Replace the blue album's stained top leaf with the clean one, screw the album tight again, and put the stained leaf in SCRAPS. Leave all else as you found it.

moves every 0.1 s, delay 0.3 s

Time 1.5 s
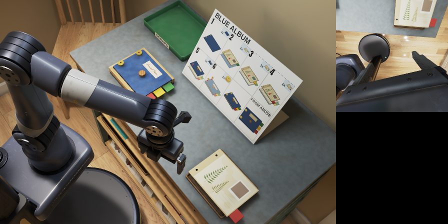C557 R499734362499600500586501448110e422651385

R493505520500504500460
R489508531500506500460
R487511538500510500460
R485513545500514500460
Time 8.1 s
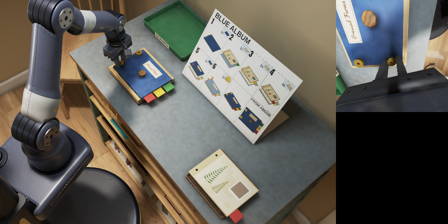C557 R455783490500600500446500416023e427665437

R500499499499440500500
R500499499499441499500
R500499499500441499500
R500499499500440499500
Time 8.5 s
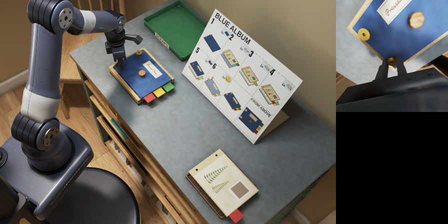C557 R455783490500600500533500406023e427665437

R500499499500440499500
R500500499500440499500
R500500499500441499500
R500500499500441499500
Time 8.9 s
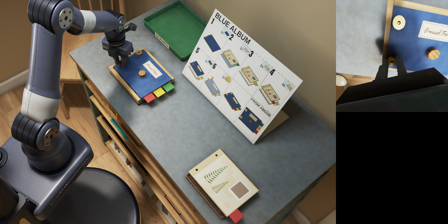C557 R455783490500600500594500466023e427665437

R500499499500441499500
R500499499500440499500
R500499499500440499500
R500499499500440499500
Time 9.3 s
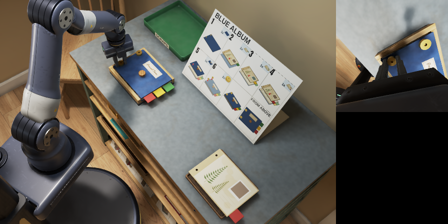C557 R455783490500600500585500552023e427665437

R500499499500441499500
R500499499500441499500
R500500499500444499510
R500500499500466500509
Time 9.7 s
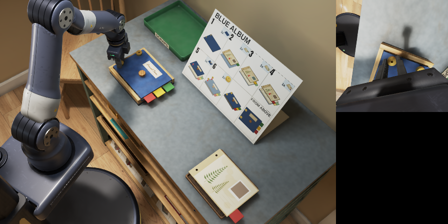C557 R455783490500600500513500599023e427665437

R500500499500488500500
R500499500500498500500
hold
hold
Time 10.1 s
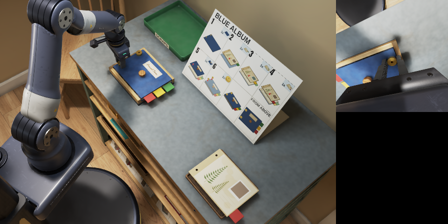C557 R455783490500600500443500582032e427665437

hold
hold
hold
R500500499500525500500
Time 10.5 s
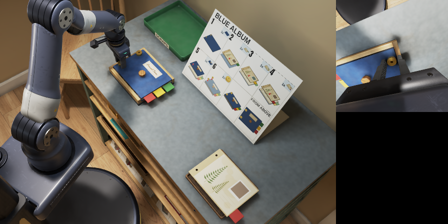C557 R455783491500600500441500581032e427665437

R500500499500550500500
R500499499500559500500
R500499499501559500500
R500499499501559501500
R500499499500559501500
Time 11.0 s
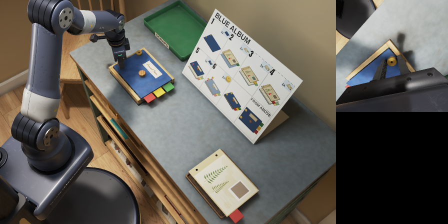C557 R455783491500600500484500599032e427665437

R500500499500560501500
R500500499500560500500
R500499499500559500500
R500499499500559500500
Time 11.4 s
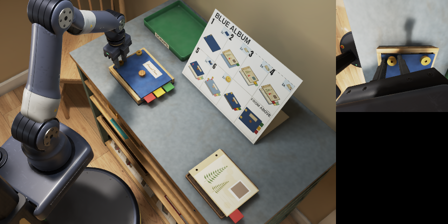C557 R455783490500600500567500574032e427665437

R500499499501559501500
R500500499501559501500
R500500499500560500500
R500499499500559500500
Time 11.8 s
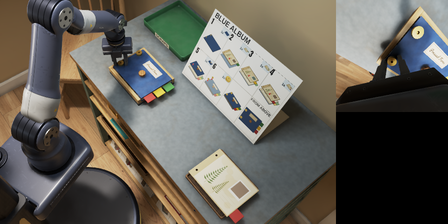C557 R455783490500600499600500494032e427665437

R500499500501559501500
R500499499501560501500
R500500499500560501500
R500499499500559500500
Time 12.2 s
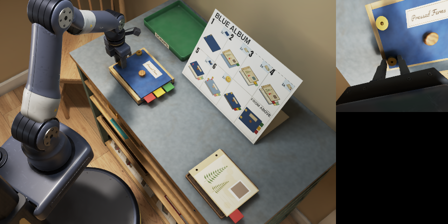C557 R455783490500600500559500419032e427665437

R500499499500559500500
R500499499501559500500
R500500500501559501500
R500500500500559501500
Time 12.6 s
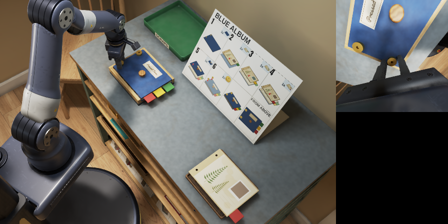C557 R455783490500600500473500404032e427665437

R500500499500560501500
R500499499500555500480
R500499499500534500500
R500499499500512500500
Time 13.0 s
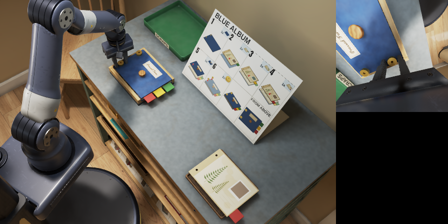C557 R455783491499600500408499461032e427665437

hold
hold
hold
hold
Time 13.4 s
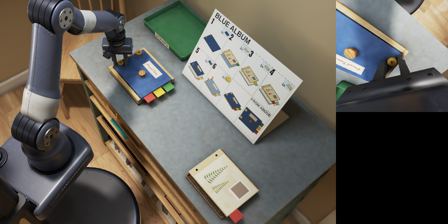C557 R455783490500600500400500502032e427665437

hold
R500500499500496500500
R500500499500475500500
R500500499500453499500
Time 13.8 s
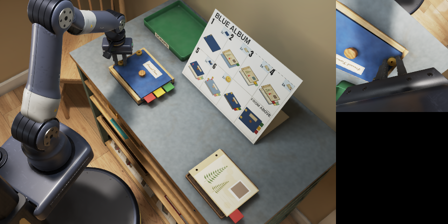C557 R455783490500600500400500502023e427665437

R500500499500442499500
R500500499500441499500
R500500499500440500500
R500500499500441500500
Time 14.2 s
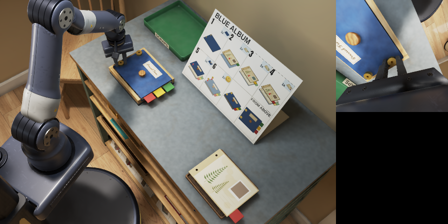C557 R455783490500600500410500456023e427665437

R500500499500441499500
R500500499500441499500
R500500499500440500500
R500500499500440500500
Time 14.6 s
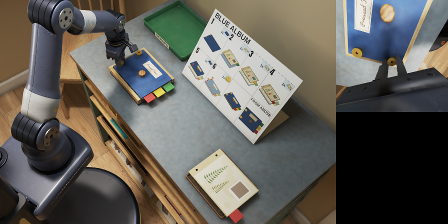C557 R455783490500600500477500403023e427665437

R500500499500440499500
R500500499500441499500
R500500499499441499500
R500499499499441499500
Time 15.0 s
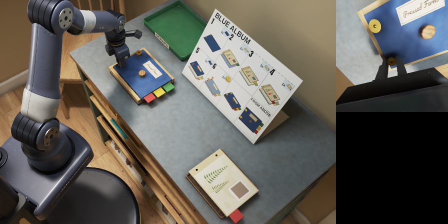C557 R455783490500600500562500422023e427665437

R500499499500440499500
R500500499500440499500
R500500499500441499500
R500499499500440499500
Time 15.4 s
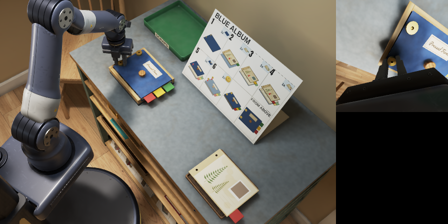C557 R455783490500600500600500499023e427665437

R500499499500441499500
R500499499500441499500
R500499499500441499500
R500499499500440499500
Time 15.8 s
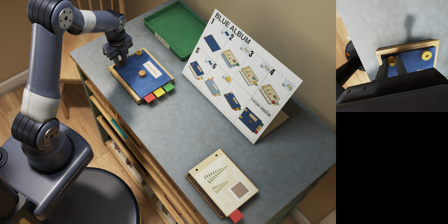C557 R455783490500600500563500578023e427665437

R500499500500441499500
R500500500500444499510
R500500499500465500509
R500499499500487500500
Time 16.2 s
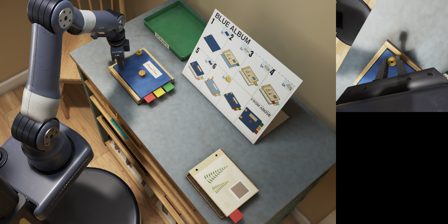C557 R455783490500600500479500598023e427665437

hold
hold
R500500499
hold
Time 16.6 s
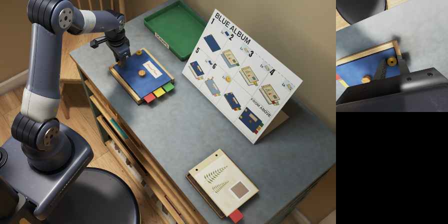C557 R455783490500600500441500581032e427665437

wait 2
R500499499500525500500
R500499499500550500500
R500499499501559500500
R500500499501559501500
R500500499500560501500
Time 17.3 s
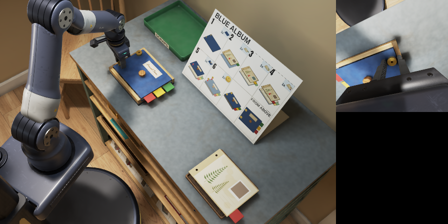C557 R455783490500600500453500588032e427665437

R500500499500559501500
R500499500500559500500
R500499499500559500500
R500499499500559500500
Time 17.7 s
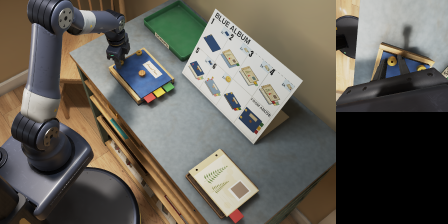C557 R455783490500600500539500592032e427665437

R500499499501560500500
R500499499501560501500
R500500499500559501500
R500500499500559501500
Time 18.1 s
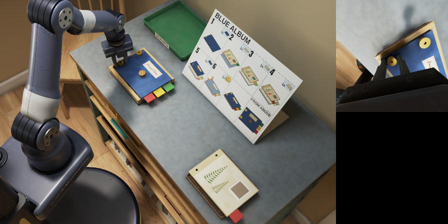C557 R455783490500600499596500528032e427665437

R500500500500559500500
R500499499501560500500
R500499499501560500500
R500499499500559501500
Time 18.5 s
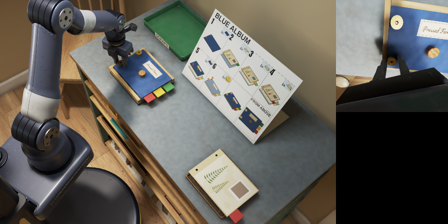C557 R455783490500600499582500443032e427665437

R500500500500560501500
R500500500501560500500
R500499499501559500500
R500499499500559501500
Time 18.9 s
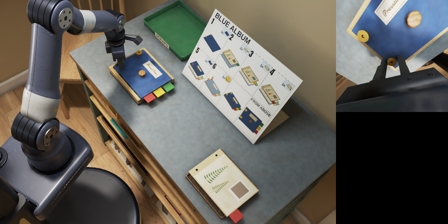C557 R455783490500600499506500400032e427665437

R500499499500559501500
R500500499500560500500
R500499499500556500480
R500499499500535500500
